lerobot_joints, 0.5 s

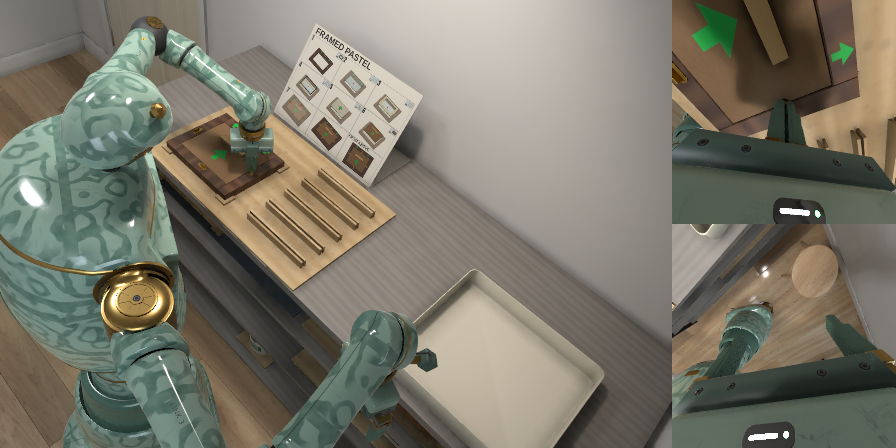R joints 95 85 -67 113 155 -142 85, 362 -438 281, 0 1 -100, 1 -100 -1, 110. L joints 98 68 -115 113 104 -81 -34, 409 349 50, 0 0 -100, 97 -22 0, 2. Torso joints 345. Base. Camera 85 -730 1162, 33 56 -76, 92 -36 13
{"right_j1.pos": 95.4, "right_j2.pos": 85.0, "right_j3.pos": -66.8, "right_j4.pos": 113.5, "right_j5.pos": 155.3, "right_j6.pos": -142.2, "right_j7.pos": 85.3, "right_grip.pos": 100, "left_j1.pos": 98.4, "left_j2.pos": 68.1, "left_j3.pos": -114.6, "left_j4.pos": 112.7, "left_j5.pos": 104.5, "left_j6.pos": -81.3, "left_j7.pos": -33.5, "left_grip.pos": 2, "t1.pos": 345.3, "forward.pos": 0.0, "left.pos": 0.0, "turn_left.pos": 0.0}

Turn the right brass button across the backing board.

{"right_j1.pos": 95.5, "right_j2.pos": 85.0, "right_j3.pos": -66.8, "right_j4.pos": 113.5, "right_j5.pos": 155.5, "right_j6.pos": -142.3, "right_j7.pos": 85.4, "right_grip.pos": 100, "left_j1.pos": 98.8, "left_j2.pos": 69.5, "left_j3.pos": -115.3, "left_j4.pos": 114.6, "left_j5.pos": 104.0, "left_j6.pos": -80.9, "left_j7.pos": 1.9, "left_grip.pos": 0, "t1.pos": 345.2, "forward.pos": 0.0, "left.pos": 0.1, "turn_left.pos": 0.0}
